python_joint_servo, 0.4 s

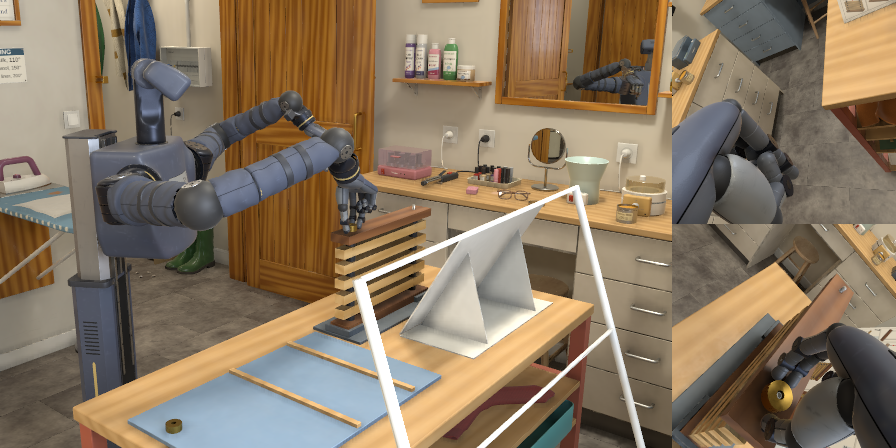R joints 100 44 -81 84 113 -74 -30, 570 -151 257, 0 0 -100, 31 95 0, 33, tips 15 23 124, 24 70 126, 6 70 125, -10 40 66, -21 39 60. L joints 71 97 -43 119 91 -77 23, 423 430 274, 3 0 -100, -100 3 -3, 0, tips 21 -44 80, 17 -47 124, 6 -44 74, -10 -40 66, -22 -39 60. Torso joints 676. Base. Camera 759 -1720 687, -14 96 -26, 99 14 0
right.servo_j([1.739, 0.762, -1.407, 1.474, 1.979, -1.296, -0.516])
right.gripper.move(0.033)
right.move_thumb(0.015, 0.023, 0.124)
right.move_index(0.024, 0.070, 0.126)
right.move_middle(0.006, 0.070, 0.125)
right.move_ring(-0.010, 0.040, 0.066)
right.move_little(-0.021, 0.039, 0.060)
left.servo_j([1.234, 1.696, -0.750, 2.070, 1.590, -1.346, 0.400])
left.gripper.move(0.000)
left.move_thumb(0.021, -0.044, 0.080)
left.move_index(0.017, -0.047, 0.124)
left.move_middle(0.006, -0.044, 0.074)
left.move_ring(-0.010, -0.040, 0.066)
left.move_little(-0.022, -0.039, 0.060)
torso.move(0.676)
base.move(0.000, 0.000, 0.000)

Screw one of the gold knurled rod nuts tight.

right.servo_j([1.679, 0.567, -1.308, 1.123, 2.144, -1.687, -1.186])
right.gripper.move(0.020)
right.move_thumb(0.015, 0.030, 0.125)
right.move_index(0.024, 0.065, 0.125)
right.move_middle(0.006, 0.066, 0.124)
left.servo_j([1.234, 1.694, -0.749, 2.071, 1.589, -1.349, 0.402])
left.move_index(0.017, -0.049, 0.125)
left.move_middle(0.006, -0.043, 0.075)
